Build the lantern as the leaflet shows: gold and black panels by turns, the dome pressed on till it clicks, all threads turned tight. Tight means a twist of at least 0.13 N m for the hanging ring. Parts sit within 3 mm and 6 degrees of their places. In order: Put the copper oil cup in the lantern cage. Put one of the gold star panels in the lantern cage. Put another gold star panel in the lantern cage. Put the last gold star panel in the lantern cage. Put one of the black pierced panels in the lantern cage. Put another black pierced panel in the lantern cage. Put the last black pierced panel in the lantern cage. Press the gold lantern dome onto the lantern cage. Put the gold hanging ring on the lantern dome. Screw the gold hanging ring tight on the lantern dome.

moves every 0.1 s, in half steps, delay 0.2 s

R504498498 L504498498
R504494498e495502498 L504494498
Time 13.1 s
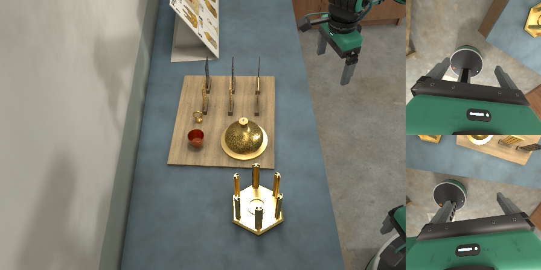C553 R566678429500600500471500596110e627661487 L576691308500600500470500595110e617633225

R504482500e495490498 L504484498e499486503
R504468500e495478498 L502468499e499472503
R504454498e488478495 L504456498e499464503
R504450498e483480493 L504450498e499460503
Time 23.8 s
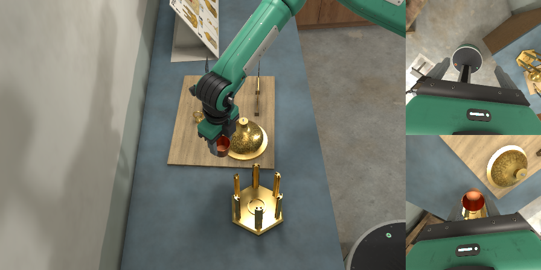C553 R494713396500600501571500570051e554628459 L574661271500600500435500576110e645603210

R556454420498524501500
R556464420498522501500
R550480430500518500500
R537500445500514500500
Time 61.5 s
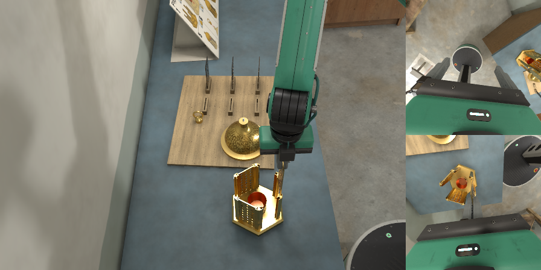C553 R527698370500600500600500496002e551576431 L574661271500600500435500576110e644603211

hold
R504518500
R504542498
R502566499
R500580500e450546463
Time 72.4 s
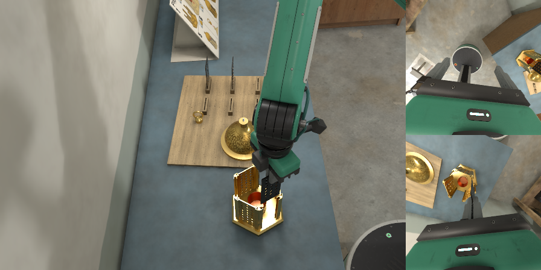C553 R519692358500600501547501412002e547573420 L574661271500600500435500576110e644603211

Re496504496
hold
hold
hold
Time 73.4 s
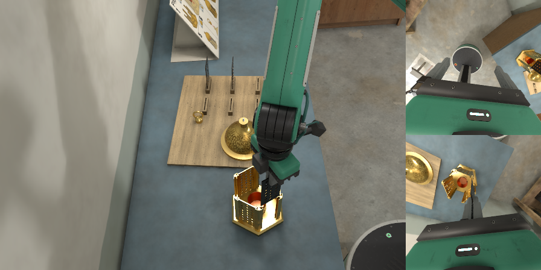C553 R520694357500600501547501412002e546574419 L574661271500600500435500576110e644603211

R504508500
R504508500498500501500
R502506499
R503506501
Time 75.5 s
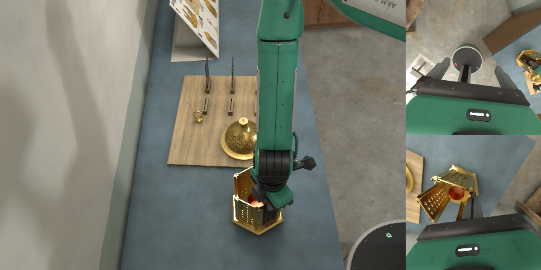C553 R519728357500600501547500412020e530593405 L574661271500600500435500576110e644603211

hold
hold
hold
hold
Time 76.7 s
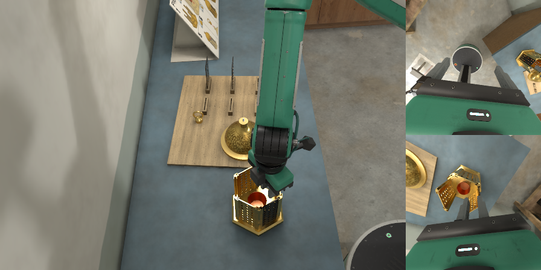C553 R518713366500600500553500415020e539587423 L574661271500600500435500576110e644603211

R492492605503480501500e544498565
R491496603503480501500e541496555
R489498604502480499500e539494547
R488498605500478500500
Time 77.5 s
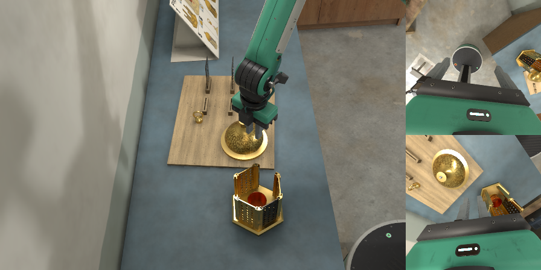C553 R513711408500600500575500433020e557584446 L574661271500600500435500576110e645603210

R489496606500476500500
R489498604503476501500
R489498604503478501500
R488496605500478500500
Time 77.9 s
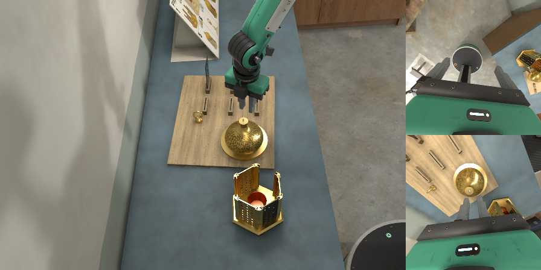C553 R510711431500600500585500447020e565585453 L574661271500600500435500576110e645603210

R488496605500478500500
R489496606503478501500
R490498606503478501500
R489498604501478502500
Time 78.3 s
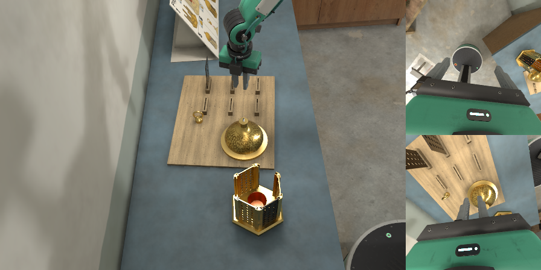C553 R507711456500600500593500463020e572589461 L574661271500600500435500576110e645603210

R489498602500480500500
R489498602500480500500
R491506594500482500500
R490512583503486501500
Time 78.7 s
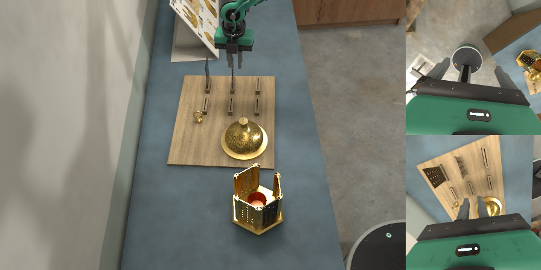C553 R505711475500600499597500476020e574594465 L574661271500600500435500576110e645603210

R494520559503490501500
R498524532501492502500
R502522513
R503516505
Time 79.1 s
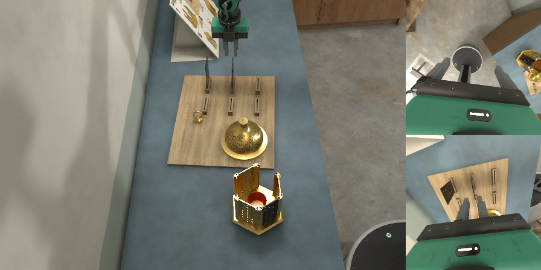C553 R503715491500600499599500486020e573604468 L574661271500600500435500576110e645603210

R504512498
R504508498
hold
R503500501
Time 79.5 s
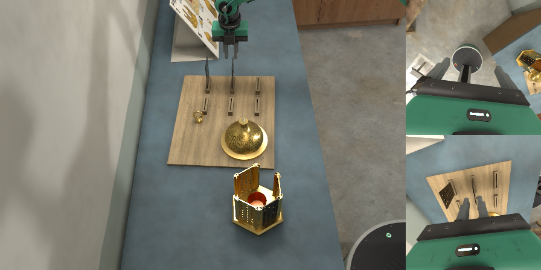C553 R503719492499600500599501487020e572606468 L574661271500600500435500576110e645603210

hold
hold
hold
R504514498
R503532496
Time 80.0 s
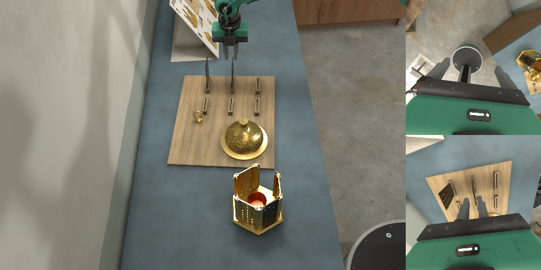C553 R503719492499600500599501487020e572606467 L574661271500600500435500576110e645603210

R501536497
R502532499502500499500
R504524498
R504518498500500500500
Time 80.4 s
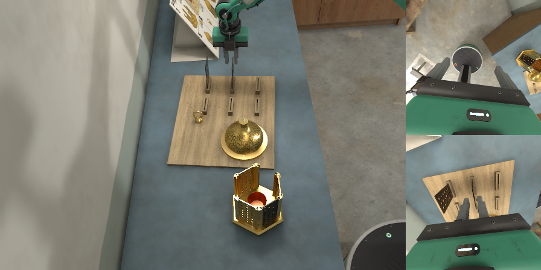C553 R503725492499600500599501487020e569609467 L574661271500600500435500576110e645603210

hold
hold
hold
R504498500500500500480
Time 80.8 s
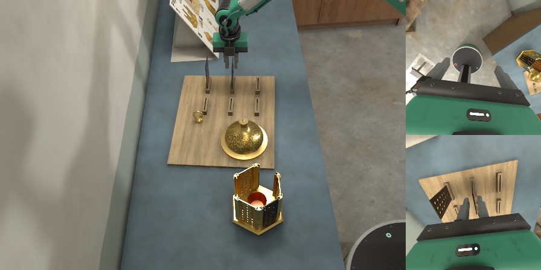C553 R503729492500600500599500487020e568612467 L574661271500600500435500576110e645603210

hold
hold
R502498499
hold
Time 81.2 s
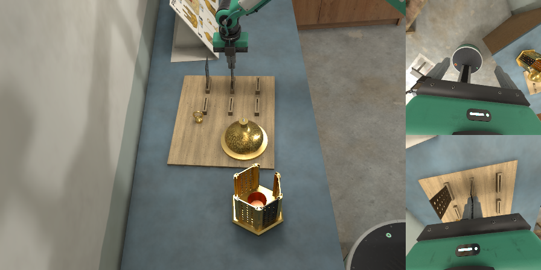C553 R503729492500600500599500487002e568612467 L574661271500600500435500576110e645603210

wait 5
R502476499
R502452499
R503424496
R505408488
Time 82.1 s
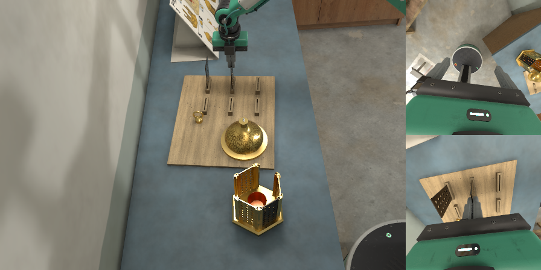C553 R502726491500600500599500487002e568611467 L574661271500600500435500576110e645603210

R505396475500498500500
R503396458
R501408439500498500500e528448493
R500420424
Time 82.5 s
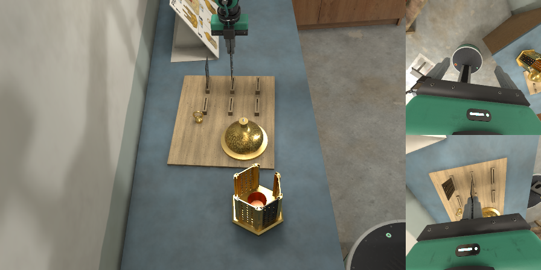C553 R503707488500600500599500488002e575599467 L575661271500600500435500576110e645603210

R499434413498498501500
R502446405
R500456397500498500500
R500464393500496500500
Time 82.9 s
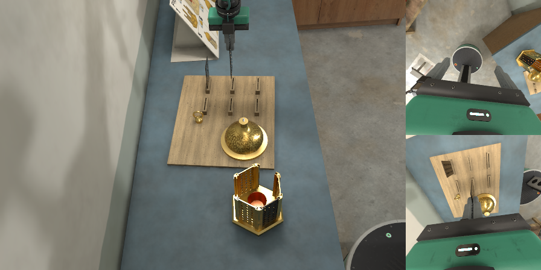C553 R502692471500600500599501489002e580588464 L574661271500600500435500576110e645603210

R501474390
R502480392
R501484390500498500500
R501488390
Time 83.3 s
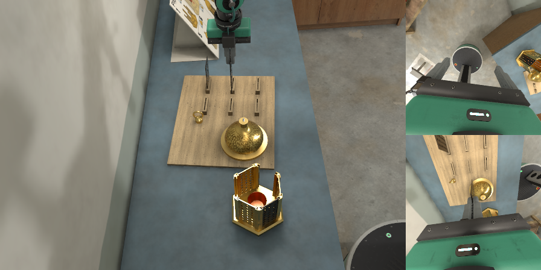C553 R501685448500600501600500491002e579581460 L574661271500600500435500576110e645603210

R500494388498498501500
R500496388498496501500
R501498390
R502500392e452510471
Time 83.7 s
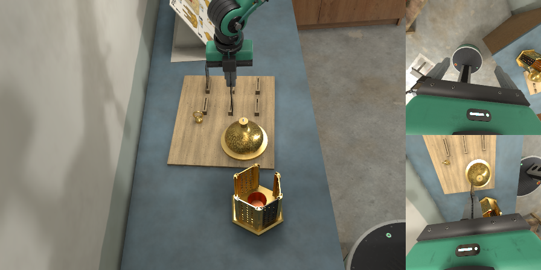C553 R500684421500600501600500493002e572579454 L574661271500600500435500576110e645603210

R501500390498498501500e447512466
R500498388e444518463
R501498390e444518461
R502502392497498499500e442516451
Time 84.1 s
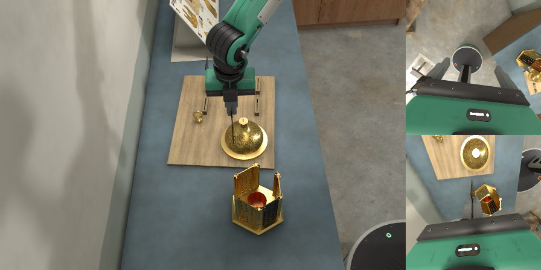C553 R499684397500600501600500495002e561581447 L574661271500600500435500576110e645603211

R501506399
R499512409500498500500
R502520436
R503526462
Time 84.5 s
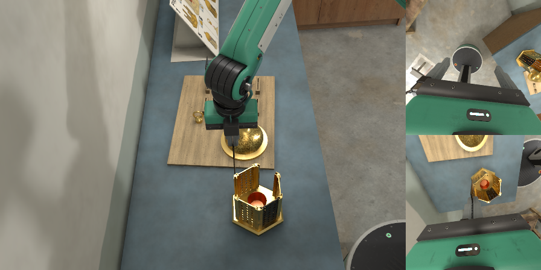C553 R499686378500600501600500496002e553582439 L574661271500600500435500576110e645603211

R502524486
R502516499
R504510503
R504506500
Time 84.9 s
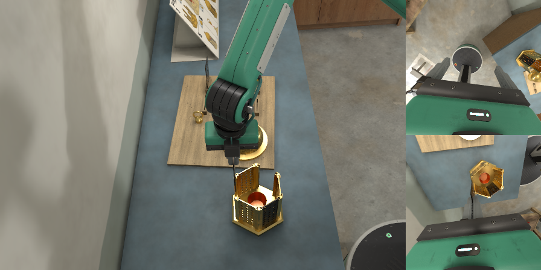C553 R498692370500600501600500496002e546584431 L574661271500600500435500576110e644603211

R504502498
hold
R503498501
hold
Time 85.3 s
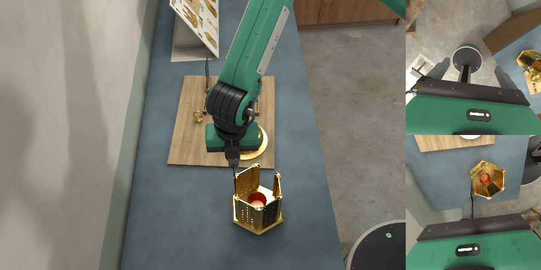C553 R498693370500600501600500496002e545585431 L574661271500600500435500576110e645603211

hold
hold
hold
hold
R504496500
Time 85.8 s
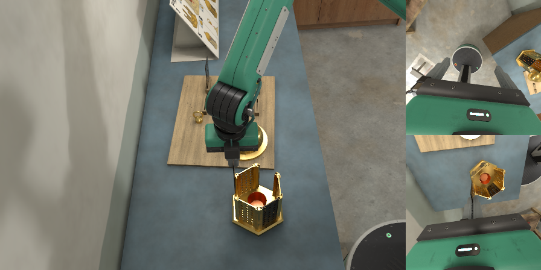C553 R498694371500600501600500496002e545585431 L574661271500600500435500576110e645603211

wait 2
R504496500
R506500499
R506504499499500503500
R504506500
R504506500
R504506500
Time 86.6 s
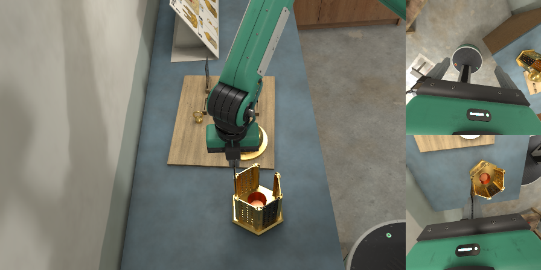C553 R499694370500600501600500496002e545585431 L574661271500600500435500576110e645603211

R504506500
R502508499
R502506499
R504502500
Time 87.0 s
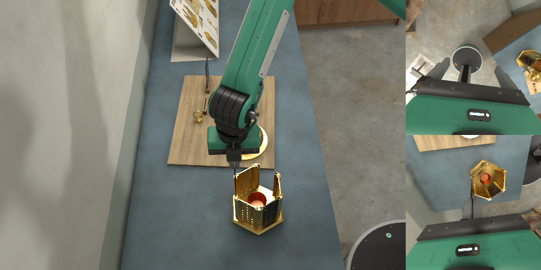C553 R499696370499600501600501496002e544585430 L574661271500600500435500576110e645603211

hold
hold
hold
R503518501
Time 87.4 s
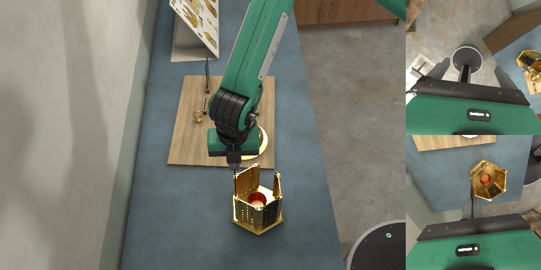C553 R499698370499600501600501496002e544586430 L574661271500600500435500576110e645603211

R503544501
R503568501
R502580499
R503582501
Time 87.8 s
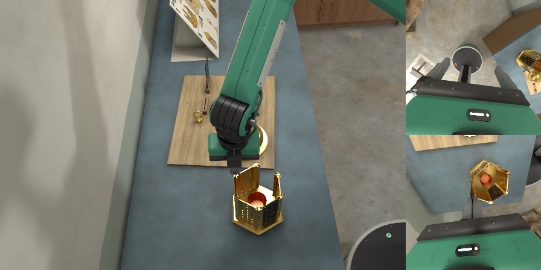C553 R499704370499600501600501496002e542588429 L574661271500600500435500576110e645603211

R503572501500500500500
R504556500
R504538500
R504524500
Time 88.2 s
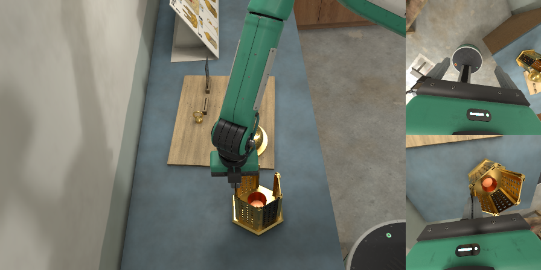C553 R499723370500600501600500496002e534598422 L574661271500600500435500576110e645603211

R503516501500500500518
R503508501
hold
hold
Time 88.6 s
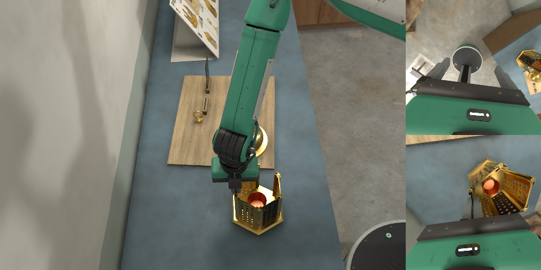C553 R499727370500600501600500497014e532600420 L574661271500600500435500576110e645603211

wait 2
R504472500
R503446501
R503422510
R502410521e536462540
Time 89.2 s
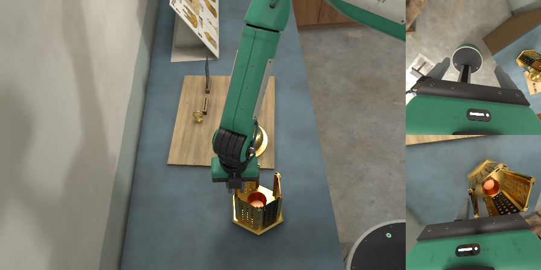C553 R499724370500600501600500497020e534598422 L574661271500600500435500576110e645603211

R497414544500502500500
R494428568
R491448589502502499500
R486464601502502499500
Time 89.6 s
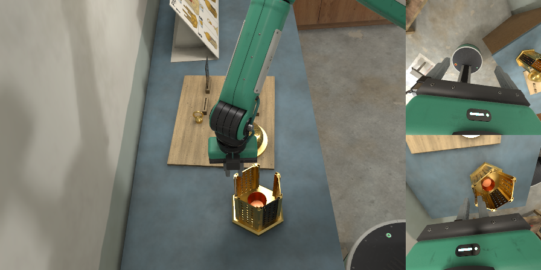C553 R498708375499600500600501496020e541592431 L575661271500600500435500576110e645603211

R485478608e541494546
R488488609502502499500e536492536
R486494610
R487500607503502501500
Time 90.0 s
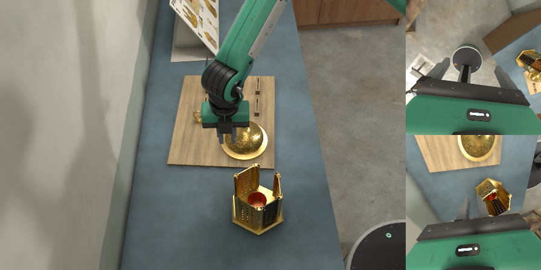C553 R495700399500600500600500494020e555589446 L574661271500600500435500576110e645603210

R486504610501502502500
R487504612500504500500
R488504609
R486504610
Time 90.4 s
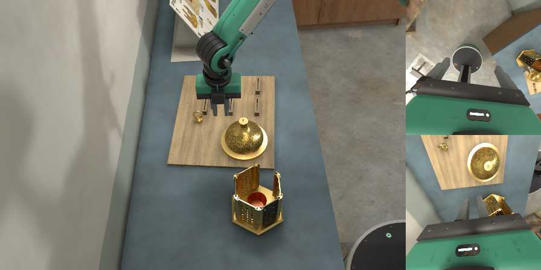C553 R492700419499600500600501493020e559589451 L574661271500600500435500576110e645603210

R485504608503502501500
R487504607
R488504605500502500500
R487504607500504500500
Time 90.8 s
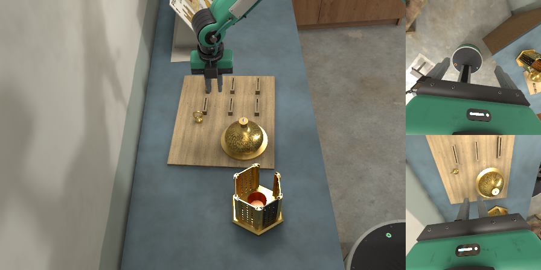C553 R488702443500600500600500491020e563592456 L574661271500600500435500576110e645603210

R487504607
R487506607
R487510607501502502500
R487520603
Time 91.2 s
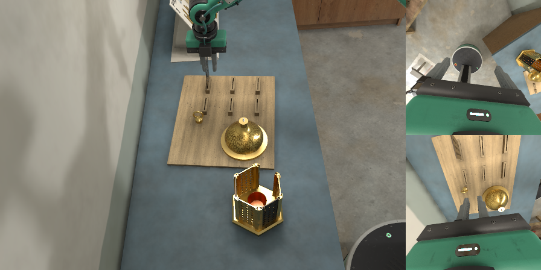C553 R485703466500600500599500489020e564598459 L574661271500600500435500576110e645603210

R489532590
R493542575502502499500
R496544549
R500540522
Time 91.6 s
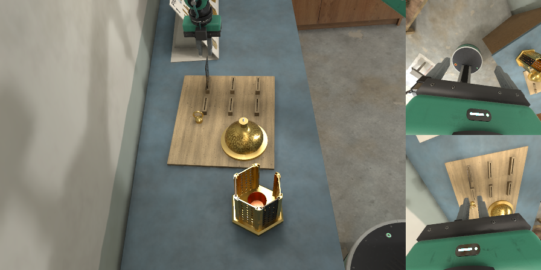C553 R481708488500600499599500488020e561610461 L574661271500600500435500576110e645603210

R503530505
R504518500
R504510500
R504508500
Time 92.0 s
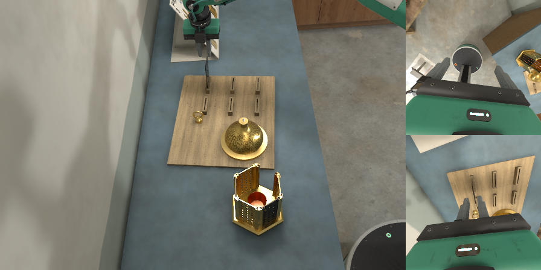C553 R480717495500600500599500487020e557620461 L574661271500600500435500576110e645603210

hold
R502500499
hold
hold
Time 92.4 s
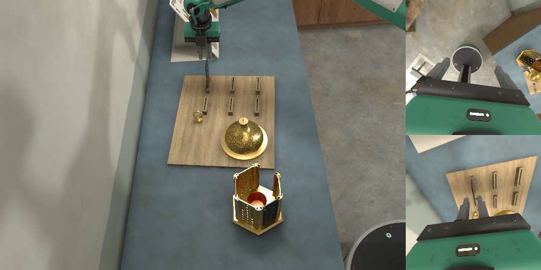C553 R480719495500600500599500487020e557622461 L574661271500600500435500576110e645603210

hold
R504514498
R501532497501500502500
R501538497
